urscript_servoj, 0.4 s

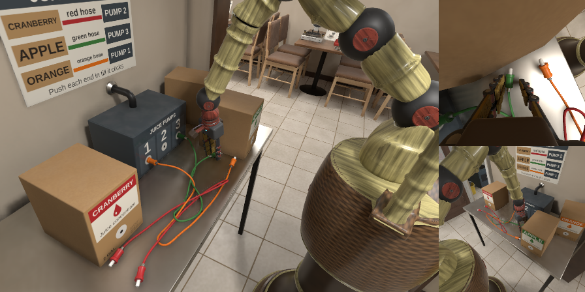R joints -17 54 0 105 -33 27 143, 591 100 29, 3 -25 -97, -99 10 -5, 36. Torso joints 360. Base. Camera 35 769 686, 51 -64 -58, -74 -67 9
servoj([-0.2940, 0.9345, 0.0038, 1.8375, -0.5680, 0.4714, 2.4899])
rq_move(185)
set_torso([0.360])
set_base([0.000, 0.000, 0.0000])

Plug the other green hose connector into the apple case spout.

servoj([-0.2909, 0.9423, 0.0088, 1.8331, -0.5781, 0.4643, 2.4980])
set_base([0.000, 0.000, 0.0001])
